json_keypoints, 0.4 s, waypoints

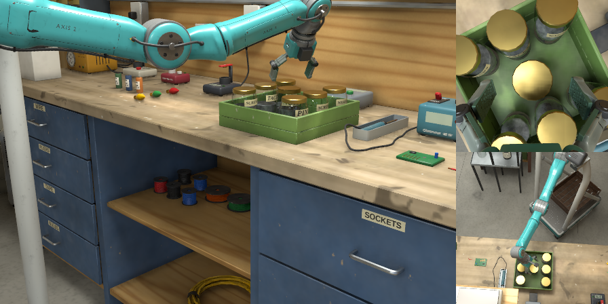R 1003 462 138, -18 47 -87, 94 35 0, 96. Camera 860 -1039 393, -2 95 -30, 100 2 -1
{"arm": {"points": [1024.6, 406.1, 241.9, 949.2, 441.7, 138.0, 1057.7, 482.6, 137.9]}}

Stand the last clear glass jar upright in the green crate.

{"arm": {"points": [1026.8, 400.2, 290.6, 951.2, 435.7, 186.7, 1059.7, 476.7, 186.5]}}
